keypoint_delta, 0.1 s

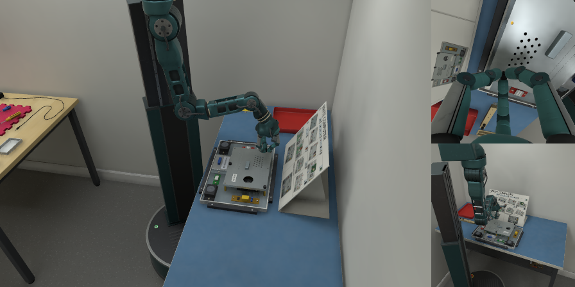R 175 941 1154, 0 100 1, -94 0 34, 8, tips 0 -11 152, 11 6 151, -11 6 151. Base. Camera 1043, -3 62 79, 100 5 0

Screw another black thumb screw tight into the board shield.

R498501451494499498510499497t500507496i491495495m509495495 B500500500
